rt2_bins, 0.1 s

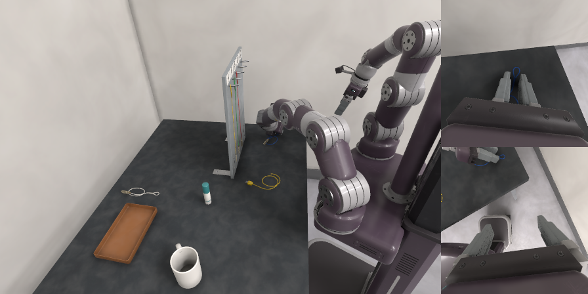R 242 -312 188, 32 5 -95, 14 -99 -1, 94. L 493 -231 18, 7 -69 -72, -99 -11 0, 21. Base. Camera -45 766 789, 55 -58 -60, -77 -63 -9

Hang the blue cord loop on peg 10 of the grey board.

0 128 128 128 128 128 128 0 128 128 128 128 128 128 235 128 128 128
